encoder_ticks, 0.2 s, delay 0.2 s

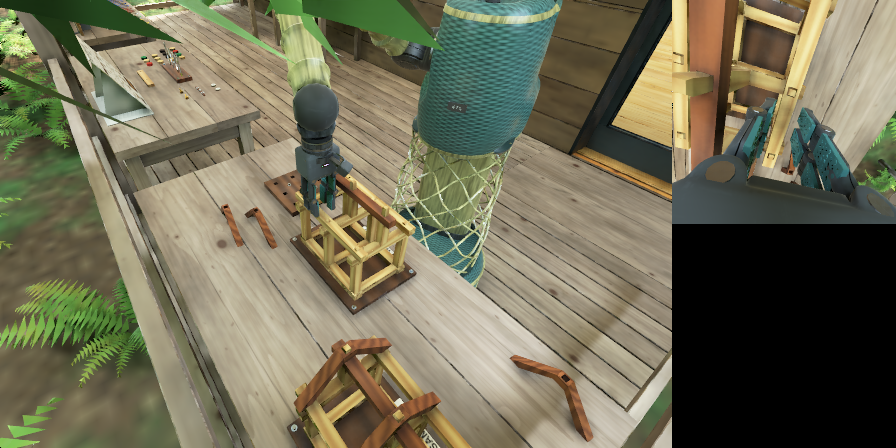R joints 129 25 42 92 -52 -66 -23, 810 -142 211, 0 0 -100, 91 -42 0, 31. Torso joints 592. Base. Camera 1336 211 743, -62 -37 -69, -50 86 0
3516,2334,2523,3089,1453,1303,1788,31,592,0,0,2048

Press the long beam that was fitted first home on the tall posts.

3509,2334,2521,3093,1446,1313,1792,0,592,0,0,2048
